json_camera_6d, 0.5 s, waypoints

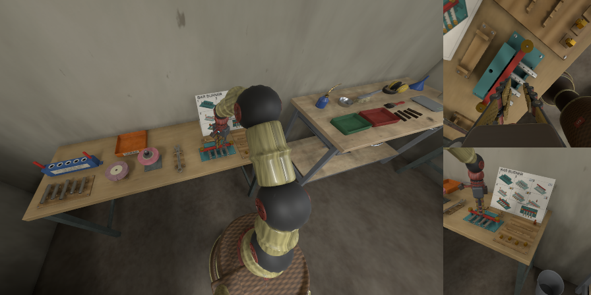R -6 -12 971, -2 63 77, 83 44 -34, 28. Camera 841, 0 -62 -78
{"arm": {"position": [-0.006, -0.012, 0.971], "rotation": [0.558, -0.635, 0.534, 0.830, 0.443, -0.339], "gripper": 0.028}}

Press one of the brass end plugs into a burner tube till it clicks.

{"arm": {"position": [0.133, 0.000, 0.984], "rotation": [-0.102, -0.766, 0.635, 0.995, -0.077, 0.068], "gripper": 0.028}}
